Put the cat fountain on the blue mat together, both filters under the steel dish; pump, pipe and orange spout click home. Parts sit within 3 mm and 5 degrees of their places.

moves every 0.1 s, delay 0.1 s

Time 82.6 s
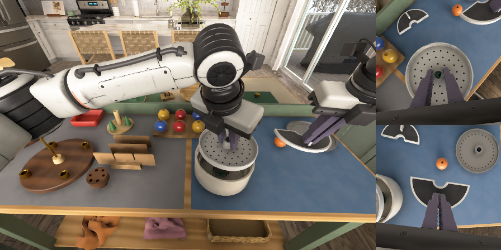C540 R579572324506596527598499480004e627539262 L526575324527591531575501433024e435531302 E500540

L499504501499500499500
L500506501
L500508501
L500514500
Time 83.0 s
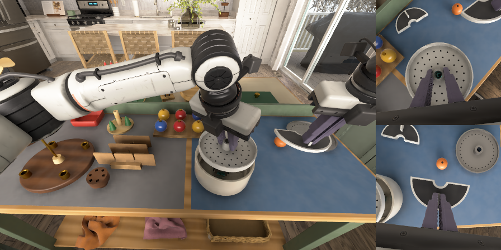C540 R579572324506596527598499480004e627539262 L526577324527591530575499433024e434533302 E500540

L500518500
L500520500
L499521500
L499520500
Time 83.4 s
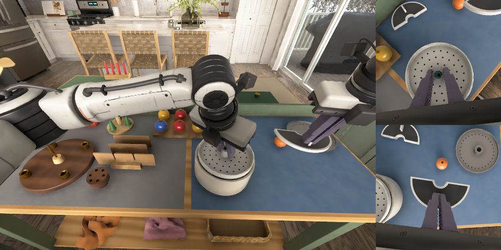C540 R579572324506596527598499480004e627539262 L526585325527591530575499433024e434537302 E500540

L500517500
L501512499
L500508500
L500503500
